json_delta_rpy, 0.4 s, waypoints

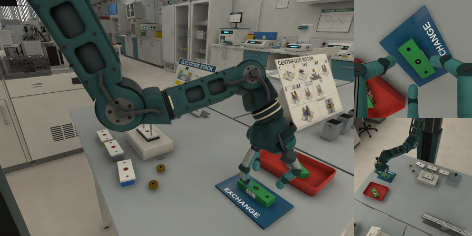R 477 -169 54, 0 0 -100, -47 88 0, 64, tips 0 -41 152, 35 20 152, -35 20 152. Base. Camera 108 -418 385, 43 80 -41, 88 -47 0

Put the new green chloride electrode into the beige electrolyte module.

{"arm": {"position": {"x": -1.7, "y": 1.5, "z": -12.6}, "rotation": {"roll": 0.3, "pitch": 0.3, "yaw": 5.1}, "thumb": {"thumb_x": 0.0, "thumb_y": -0.9, "thumb_z": 0.1}, "index": {"index_x": -0.3, "index_y": -0.4, "index_z": 0.1}, "middle": {"middle_x": -0.2, "middle_y": 0.3, "middle_z": 0.1}}}
